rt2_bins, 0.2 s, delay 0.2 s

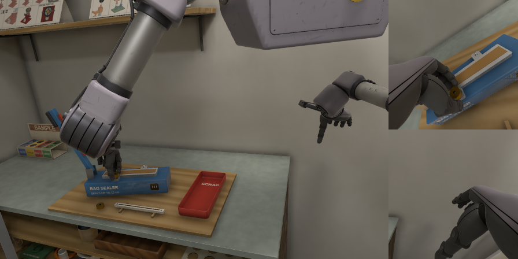R 304 -284 172, 33 -8 -94, 55 -79 26, 96, tips 15 -12 123, 26 105 124, 5 106 125, -16 106 122, -40 102 103. L 396 475 99, 0 2 -100, -97 23 1, 32, tips 15 -23 124, 23 -71 125, 5 -70 125, -11 -40 66, -27 -38 59. Base. Camera -562 318 570, 93 -14 -34, -18 -98 -9

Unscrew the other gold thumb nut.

0 128 128 128 128 128 128 0 128 128 128 128 128 128 128 128 128 128 128 128 128 128 128 128 129 128 126 127 50 169 128 128 128 128 128 128 128 128 128 128 128 128 128 128 128 128 128 128
